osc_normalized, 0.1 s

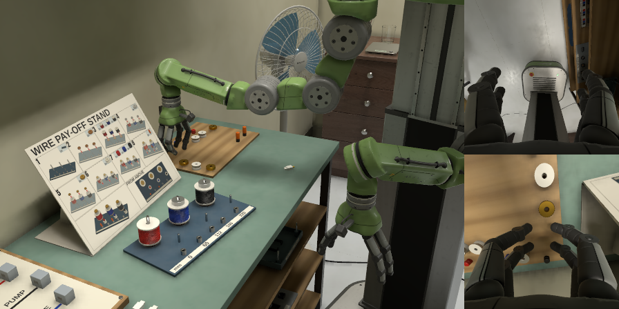R 274 -689 58, 0 0 -100, 99 11 0, 29, tips 18 -22 147, 18 22 147, -18 22 147, -18 -22 147. L 388 35 41, 0 0 -100, 0 -100 0, 126, tips 18 74 147, 18 -74 147, -18 -74 147, -18 74 147. Base. Camera 1205 430 748, -65 -61 -45, -67 74 -3

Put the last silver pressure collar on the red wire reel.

[0.000, -0.002, -0.016, 0.000, 0.000, 0.000, 0.55, 0.000, 0.000, 0.000, 0.000, 0.000, 0.000, 0.000, 0.000, 0.000, 0.000, 0.000, 0.000, 0.000, -0.002, -0.015, 0.000, 0.000, 0.000, -1.00, 0.000, 0.000, 0.000, 0.000, 0.000, 0.000, 0.000, 0.000, 0.000, 0.000, 0.000, 0.000, 0.000, 0.000, 0.000]
